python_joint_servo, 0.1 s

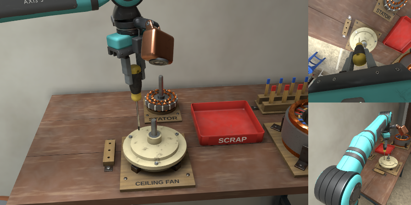R joints -30 -2 89 -3 91 61, 571 278 262, 6 -4 -100, 52 86 0, 31. Camera 841 -394 639, -26 80 -53, 95 30 -3
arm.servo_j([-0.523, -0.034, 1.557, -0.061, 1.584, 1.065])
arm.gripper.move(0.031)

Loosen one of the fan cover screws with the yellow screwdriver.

arm.servo_j([-0.521, -0.036, 1.558, -0.061, 1.585, 1.064])
arm.gripper.move(0.022)
